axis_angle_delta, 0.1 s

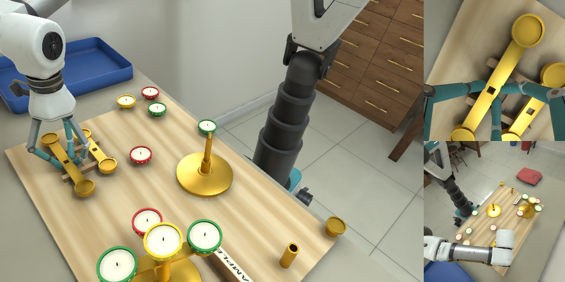R 654 -271 29, 0 0 -100, -98 18 0, 20, tips 0 -20 199, 11 10 198, -10 10 198. Base. Camera 876 246 572, -63 -39 -67, -61 79 11

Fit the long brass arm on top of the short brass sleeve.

position: -0.1 0.2 0.9; gripper: 0.5; thumb: 0.0 1.2 -0.3; index: -0.1 -0.9 -0.2; middle: 0.1 -0.9 -0.2
base: 0.0 0.0 0.0
